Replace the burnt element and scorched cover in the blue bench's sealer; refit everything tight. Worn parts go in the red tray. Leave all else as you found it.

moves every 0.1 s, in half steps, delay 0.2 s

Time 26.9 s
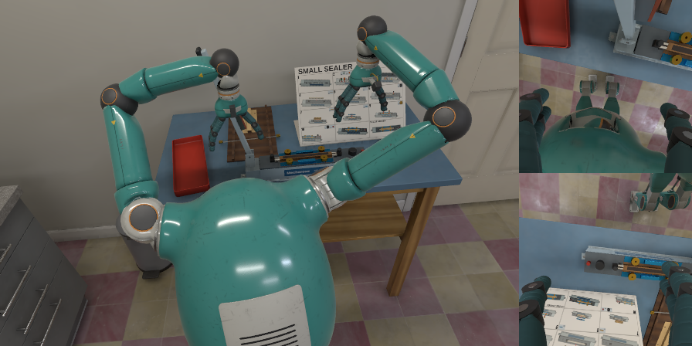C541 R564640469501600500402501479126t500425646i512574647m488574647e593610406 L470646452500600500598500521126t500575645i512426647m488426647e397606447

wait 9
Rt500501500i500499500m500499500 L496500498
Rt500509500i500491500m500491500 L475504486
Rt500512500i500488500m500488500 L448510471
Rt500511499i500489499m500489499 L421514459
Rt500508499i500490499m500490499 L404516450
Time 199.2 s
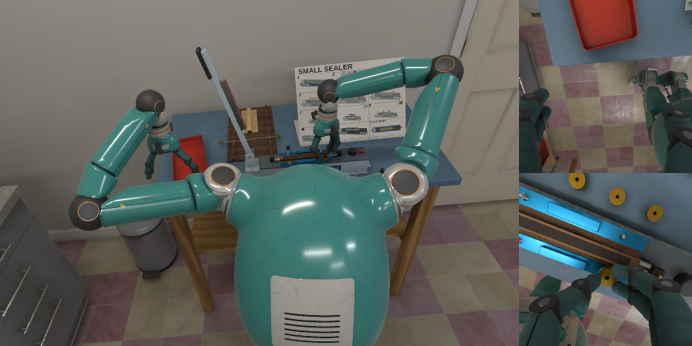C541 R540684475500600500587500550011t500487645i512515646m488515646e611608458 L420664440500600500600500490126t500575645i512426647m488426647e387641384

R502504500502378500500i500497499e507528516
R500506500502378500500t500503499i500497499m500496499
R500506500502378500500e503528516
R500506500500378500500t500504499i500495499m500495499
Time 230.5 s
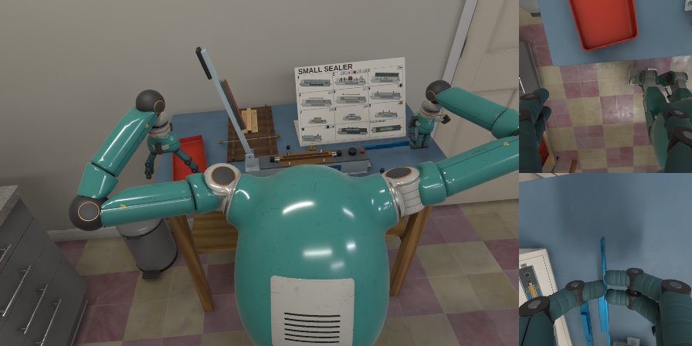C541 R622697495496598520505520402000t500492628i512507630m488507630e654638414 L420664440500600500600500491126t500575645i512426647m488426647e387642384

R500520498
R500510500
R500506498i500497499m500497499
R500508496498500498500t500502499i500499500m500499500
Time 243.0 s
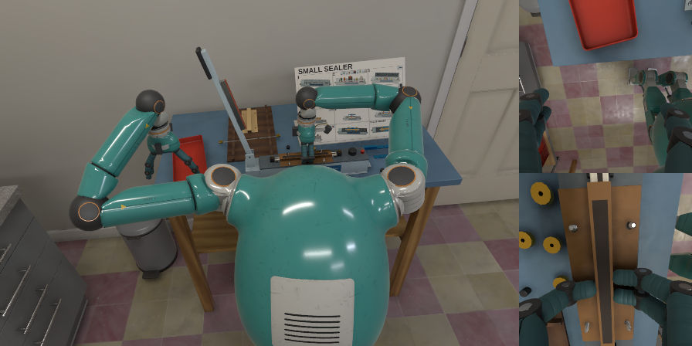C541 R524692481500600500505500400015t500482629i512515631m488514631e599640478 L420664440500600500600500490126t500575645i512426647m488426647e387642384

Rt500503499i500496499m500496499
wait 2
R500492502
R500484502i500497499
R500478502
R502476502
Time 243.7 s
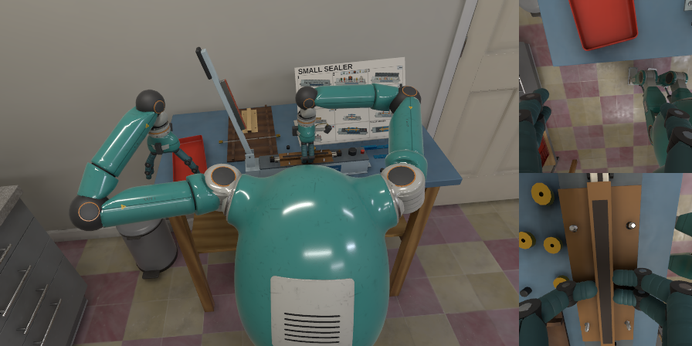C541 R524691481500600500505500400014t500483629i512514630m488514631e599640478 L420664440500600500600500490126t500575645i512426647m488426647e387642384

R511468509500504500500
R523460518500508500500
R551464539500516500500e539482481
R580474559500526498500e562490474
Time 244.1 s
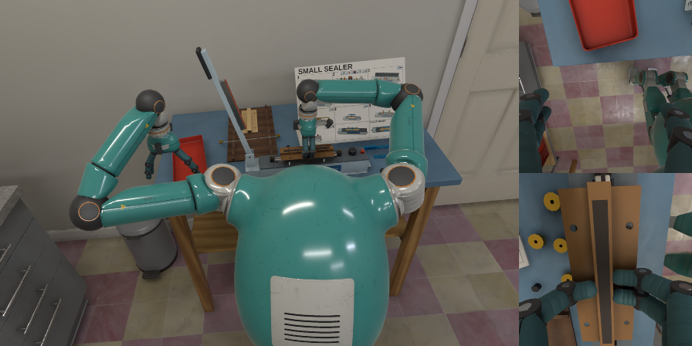C541 R526685482500600500503500400014t500483629i512514630m488514631e600637478 L420664440500600500600500490126t500575645i512426647m488426647e387642384

R595484570500532498500e568496469
R595490570502532498500
R580492559502526498500
R557494542502518500500
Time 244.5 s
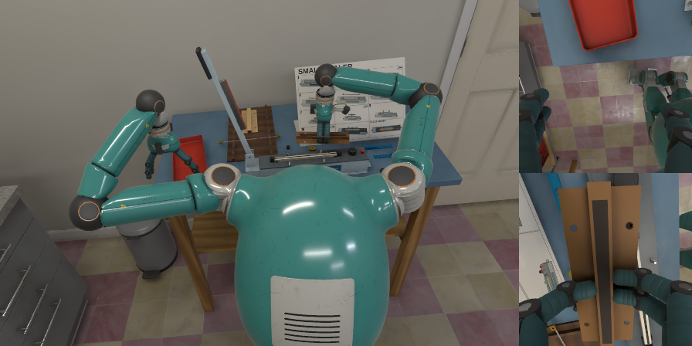C541 R543680495501600500483500401014t500483629i512514630m488514631e611635472 L420664440500600500600500490126t500575645i512426647m488426647e387642384

R530498522500510500500
R509500507
hold
R500500500502500498500
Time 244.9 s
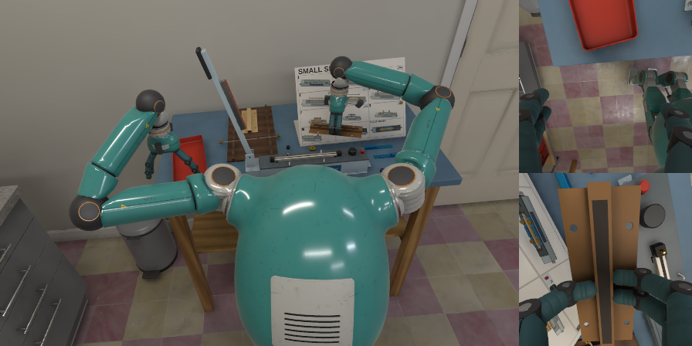C541 R553679502501600500472501404014t500483629i512514630m488514631e619636468 L420664440500600500600500491126t500575645i512426647m488426647e387642384

hold
hold
hold
B501500505
B502501515
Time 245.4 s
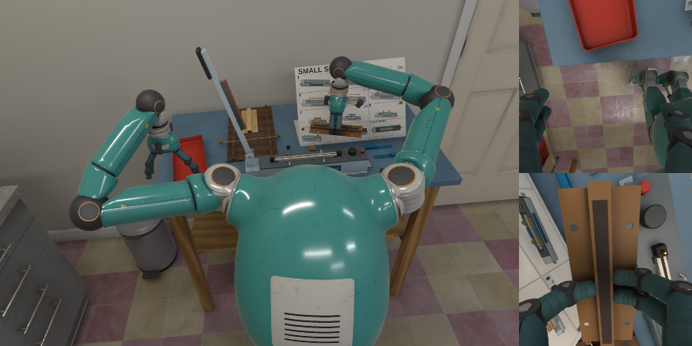C541 R554679503502600501472502404014t500483629i512514630m488514631e618636469 L420664440500600500600500490126t500575645i512426647m488426647e387642384

B503502526
R498500500 B504503536
B506503545
B507503553
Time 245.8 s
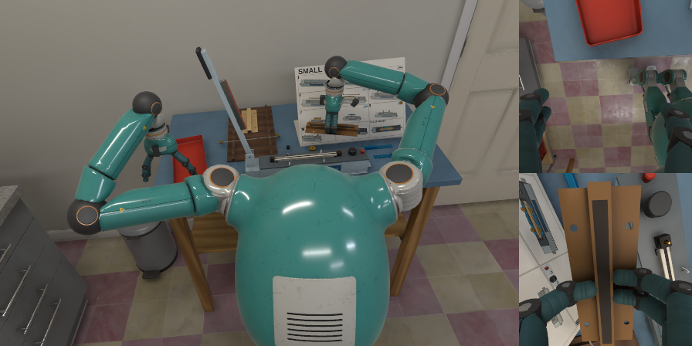C541 R548679505502600501476502403014t500483629i512514630m488514631e615636473 L418664437500600500600500495126t500575645i512426647m488426647e387642380

B508504561
B508505567
B509505573
B509505576
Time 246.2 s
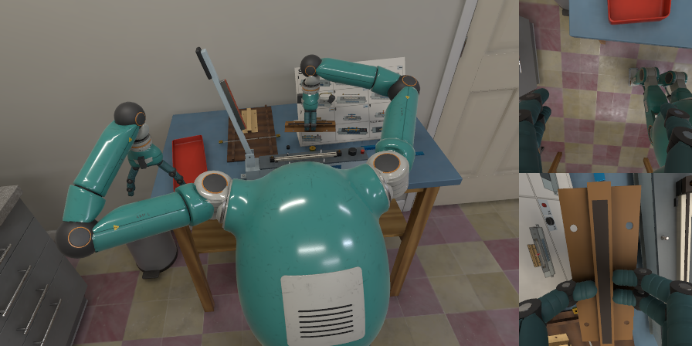C541 R528679511502600501491502400014t500483629i512514630m488514631e598636491 L410664424500600500599500510126t500575645i512426647m488426647e388642362

B510506579
B510506580
B510506579
B509506578
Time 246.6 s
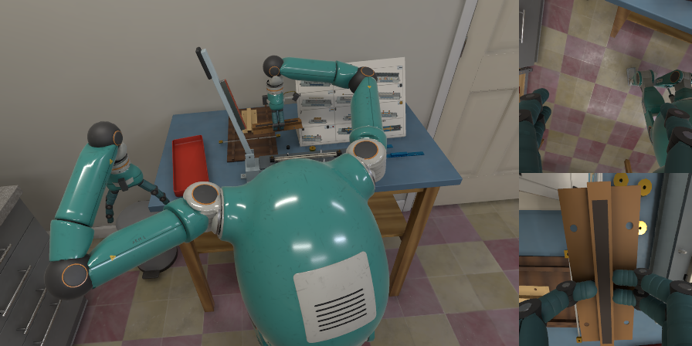C541 R497679515501600502514501401014t500483629i512514630m488514631e570636511 L401664403500600500595500533126t500575645i512426647m488426647e394642338

B509505575
B508505570
B508504564
B507504557
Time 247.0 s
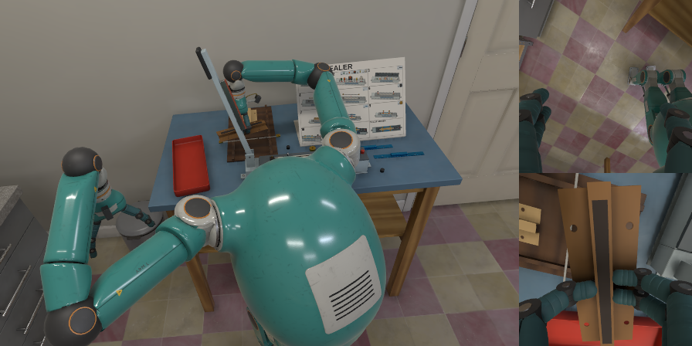C541 R465679511501600502537501407014t500483629i512514630m488514631e536636524 L398664379500600500584500554126t500575645i512426647m488426647e406642315

B506503549
B505503540
B504502531
B503501521
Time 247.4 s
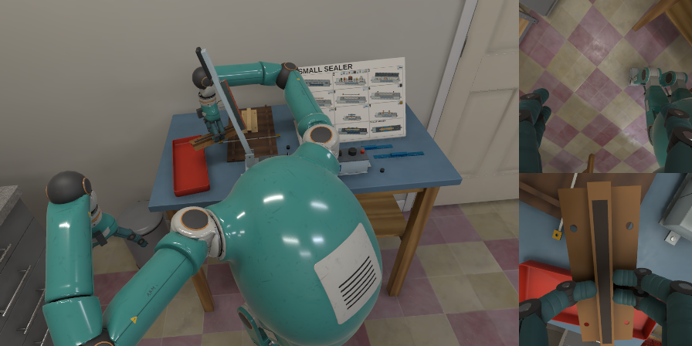C541 R444679504501600502551501414014t500483629i512514630m488514631e510636529 L399664364500600500575500567126t500575645i512426647m488426647e419642300

B501500509
hold
hold
hold
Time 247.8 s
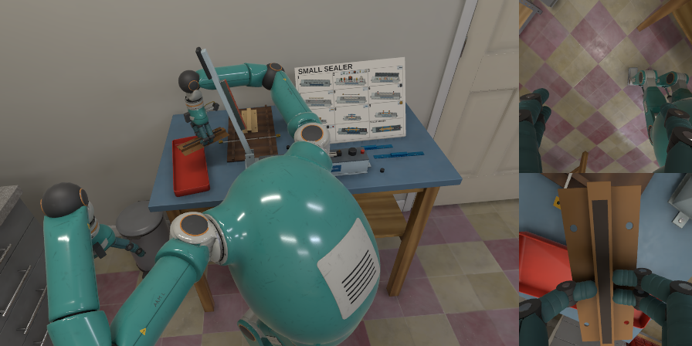C541 R433679499500600502558502419014t500483629i512514630m488514631e500636529 L400664356500600500569500573126t500575645i512426647m488426647e424642295

hold
R490504501500524500500
R482508501500552500500
R472514502500578500500
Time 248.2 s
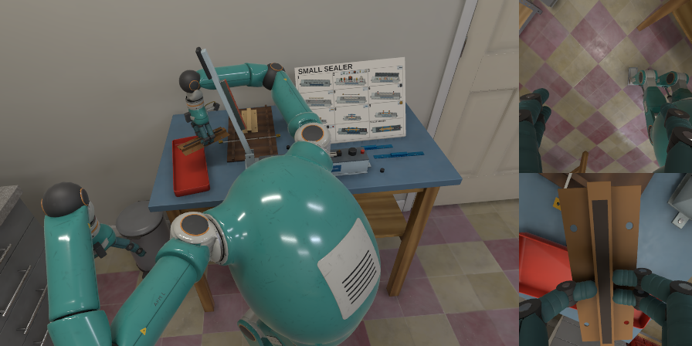C541 R434679499500600502558502419014t500483629i512514630m488514631e501636529 L401664356500600500569500572126t500575645i512426647m488426647e424642295

R466518504500596500500e477496490
R464518504498604502500e479494489
R462518505498606502500e475496488
R462518505500608500500e475500488
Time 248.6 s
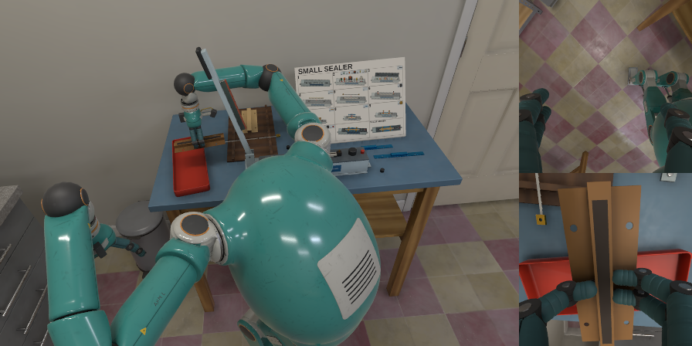C541 R428682500501600502509502400014t500483629i512514630m488514631e496636528 L401664356500600500569500572126t500575645i512426647m488426647e424642295

R464518502500608500500e473498486
R464518502500606502500e477500488
R466516504500598502500e473500486
R472512504500580500500e477502488
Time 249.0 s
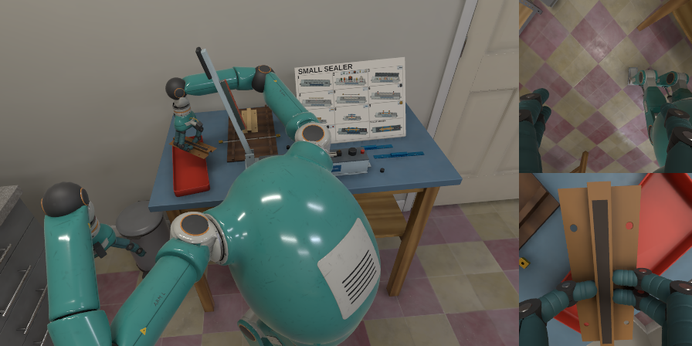C541 R421686500501600502442502418014t500483629i512514630m488514631e491635525 L401664356500600500569500572126t500575645i512426647m488426647e424642295

R480510501498556500500e483502491
R490506501500530502500e494500496
Re502496500
hold
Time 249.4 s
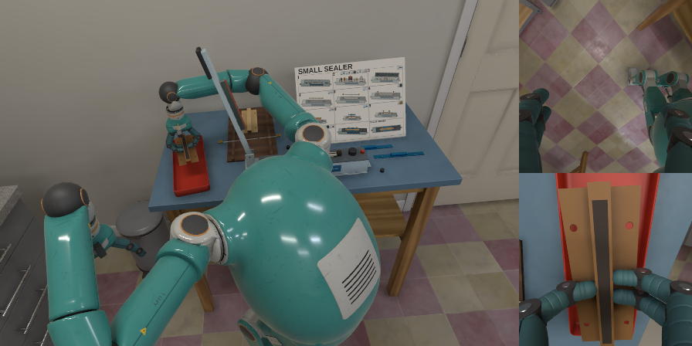C541 R415689501501600501404501471014t500483629i512514630m488514631e486636522 L401664356500600500569500572126t500575645i512426647m488426647e424642295

hold
hold
hold
R502526500
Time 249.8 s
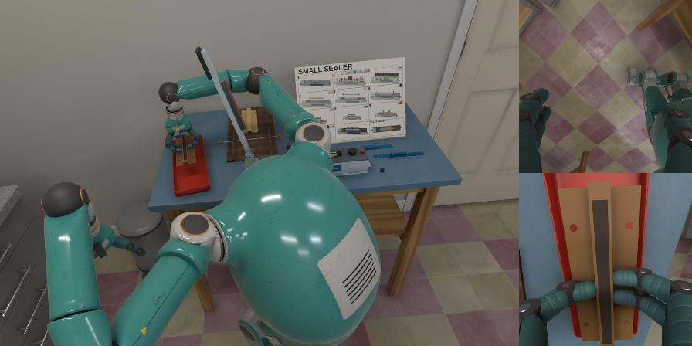C541 R414689501500600502402500479014t500483629i512514630m488514631e486635522 L401664356500600500569500572126t500575645i512426647m488426647e424642295

R504552500
R504556502
R502546502
R502536500
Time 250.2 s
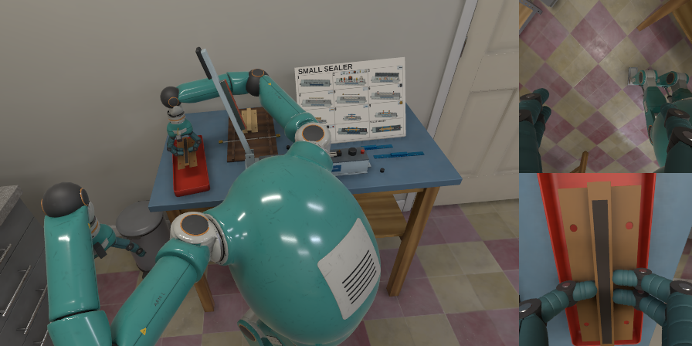C541 R414695501500600502402500478014t500483629i512514630m488514631e486638523 L401664356500600500569500572126t500575645i512426647m488426647e424642295

R500530500
R500528500
R500526500
R500516500
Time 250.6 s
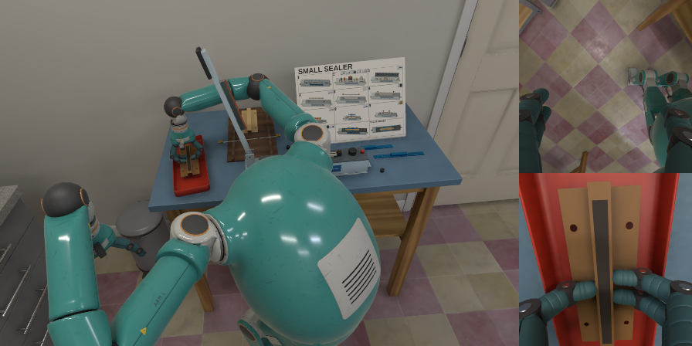C541 R415702501499600502402500478014t500483629i512514630m488514631e486642524 L401664356500600500569500572126t500575645i512426647m488426647e424642295

hold
hold
Rt500502500
Rt500501500i500499500m500499500
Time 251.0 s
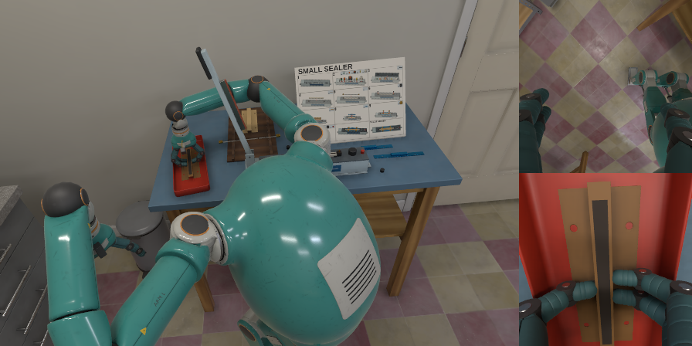C541 R415707501499600502402500478015t500482629i512515631m488514631e486644525 L401664356500600500569500572126t500575645i512426647m488426647e424642295

Rt500499500i500501500m500501500
Rt500498500i500502500m500502500
Rt500497500i500503500m500503500
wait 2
Rt500499500
R500498500i500501500m500501500
R500482500
R500462500500498500500t500501500i500501500m500502500e500478496
R502450500500490500500e506470496
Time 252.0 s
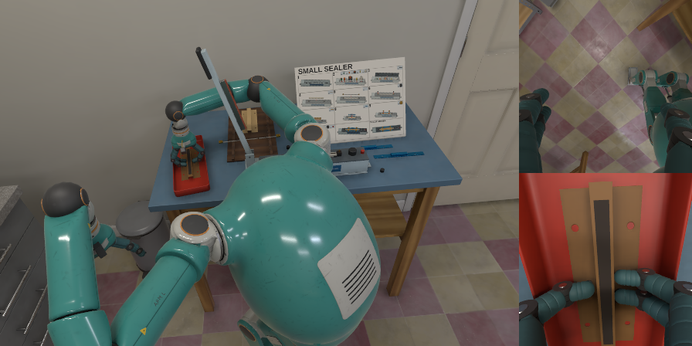C541 R415707501500600501402500478020t500480629i512517630m488517630e486644525 L401664356500600500569500572126t500575645i512426647m488426647e424642295

R508450497500480500500m500501500
R522456499500454500500t500500501
R532458500500428500500t500500501
R538466499500410500500t500502499i500498499m500498499e529488512
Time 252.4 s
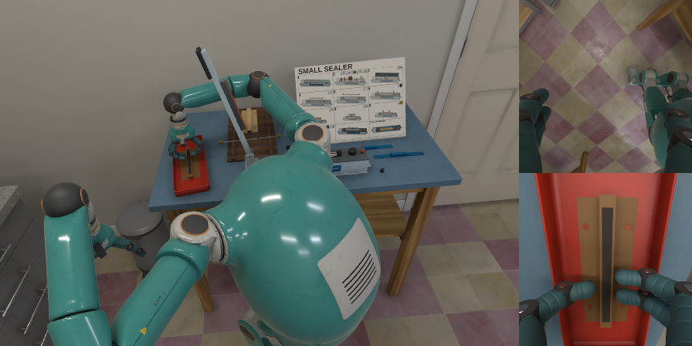C541 R415697501500600502404500471020t500480629i512518630m488519631e487639524 L401664356500600500569500572126t500575645i512426647m488426647e424642295

R542470499500400500500t500501500i500500501m500499500e535488514
R544470497500396500500t500502499i500499499
R544472497500396500500t500503499i500497499m500497499
R544476499500396500500t500503499
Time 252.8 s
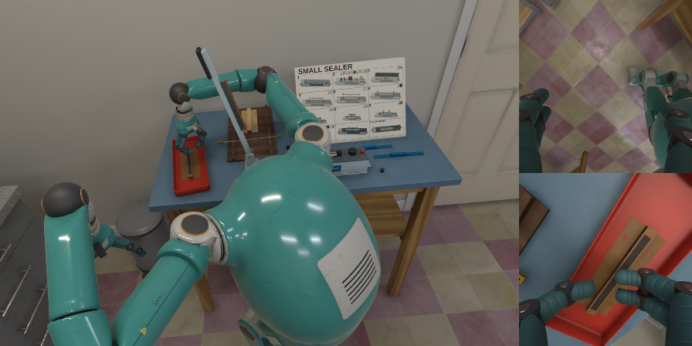C541 R423689501499600501440500420019t500481629i512517630m488518630e494637527 L401664356500600500569500572126t500575645i512426647m488426647e424642295

R544476499500394500500t500499501i500500501m500500501e535496512
R542476499500398500500m500501501e529494508
R540476497500404500500e529496508
R532482498500422500500
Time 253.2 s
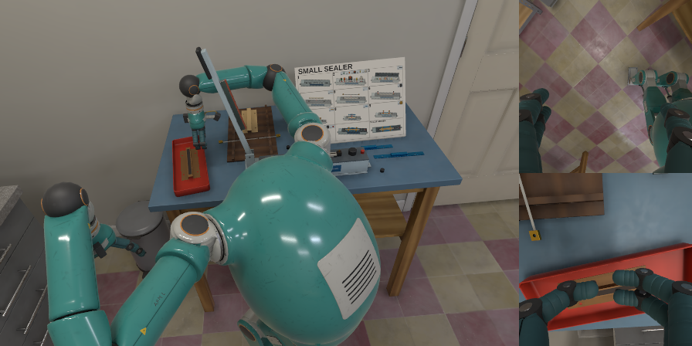C541 R433684500499600500514500401014t500484628i512515630m488516630e502637530 L401664356500600500569500572126t500575645i512426647m488426647e424642295

R522486501500444500500
R512494501500472500500
hold
hold
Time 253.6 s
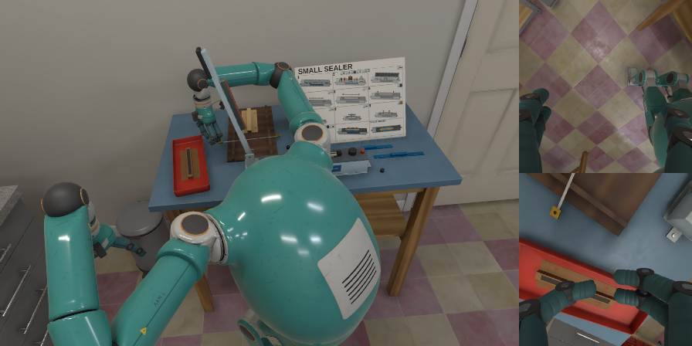C541 R440679500500600500566500425017t500482629i512516631m488517631e507636531 L401664356500600500569500572126t500575645i512426647m488426647e424642295

hold
B500500498
B499499491
B497499481
B496499470
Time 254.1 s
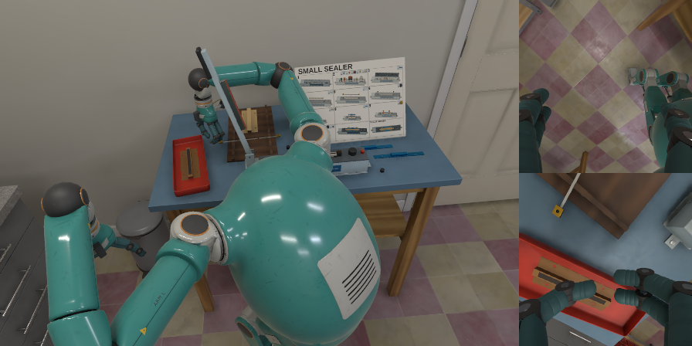C541 R441679500500600500568500427017t500482629i512517631m488517631e508636531 L400664356500600500569500572126t500575645i512426647m488426647e424642295

B495498460
B494497452
R500500500500498500500 B492497444
B491497437
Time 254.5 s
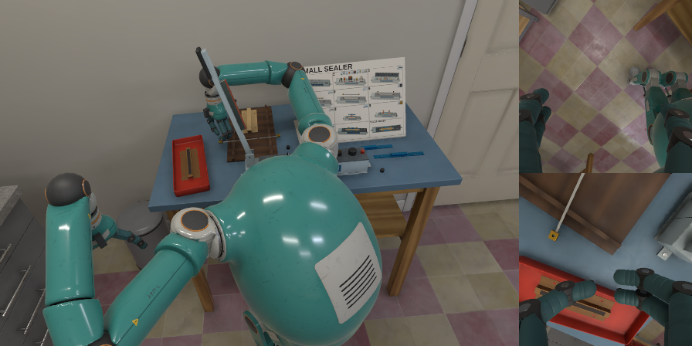C541 R451679504500600500562500422017t500482629i512517631m488517631e520636530 L399664364500600500575500566126t500575645i512426647m488426647e417642301

B491497431
B490497426
B490497423
B490496420
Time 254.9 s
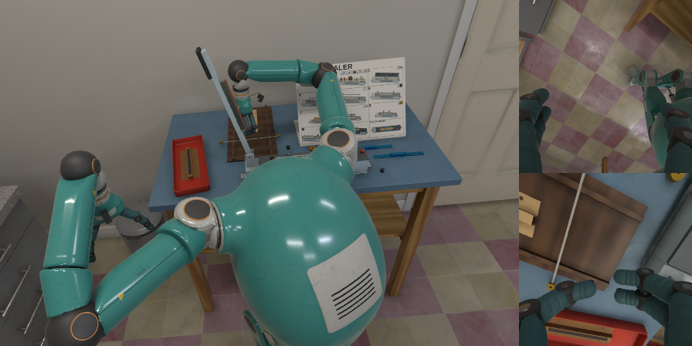C541 R475679511500600500547500412017t500482629i512517631m488517631e548636523 L398664382500600500586500551126t500575645i512426647m488426647e404642317

B490496419
B489496420
B489497423
B490497426
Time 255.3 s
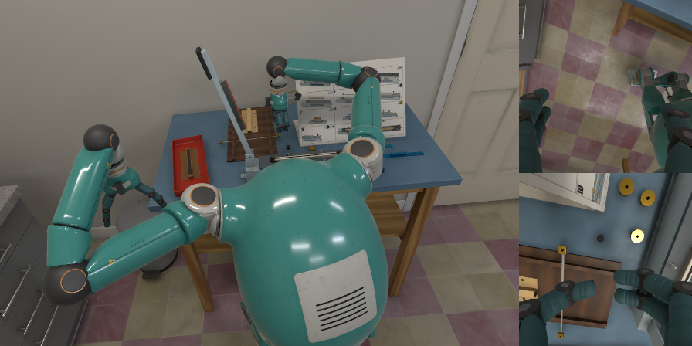C541 R507679512500600500525500403017t500482629i512517631m488517631e581636507 L402664406500600500596500529126t500575645i512426647m488426647e392642341

B491497431
B492497436
B493497442
B493497450
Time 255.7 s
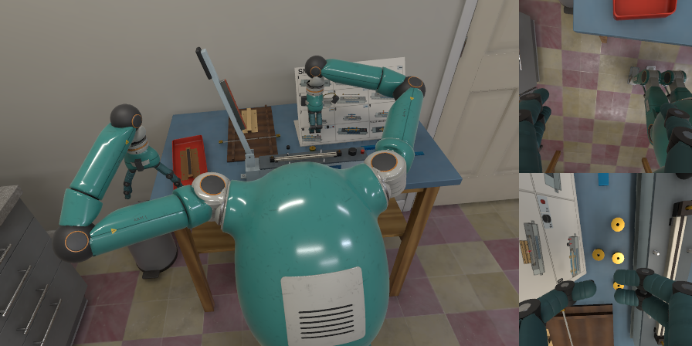C541 R537679506500600500502500400017t500482629i512517631m488517631e607636484 L410664426500600500600500507126t500575645i512426647m488426647e387642365

B494498459
B496499469
B498499479
B499499489
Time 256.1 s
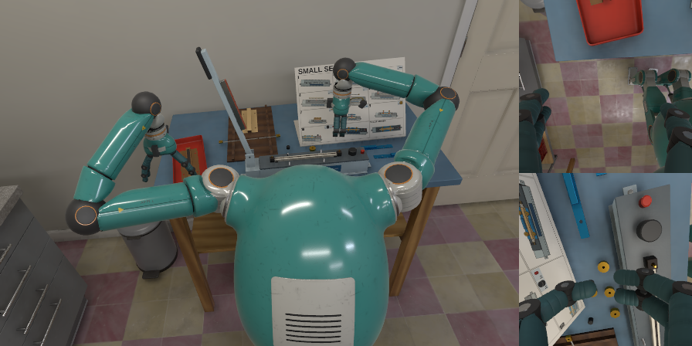C541 R556679498500600500487500401017t500482629i512517631m488517631e623637466 L419664439500600500600500492126t500575645i512426647m488426647e386642382

hold
hold
hold
hold
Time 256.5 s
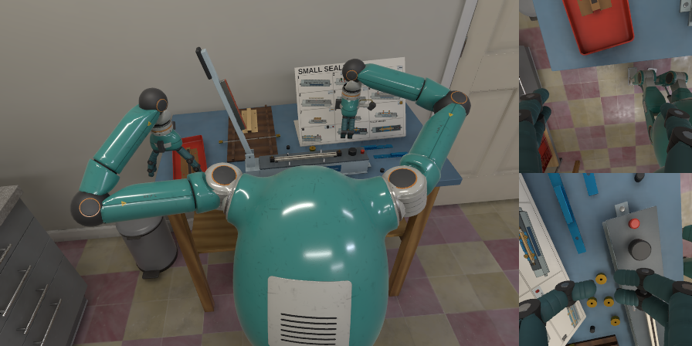C541 R561679496500600500483500402017t500482629i512517631m488517631e626637460 L421664442500600500599500488126t500575645i512426647m488426647e386642387

hold
R493504484500480500500
R486506469500458500500
R479510455500438500500
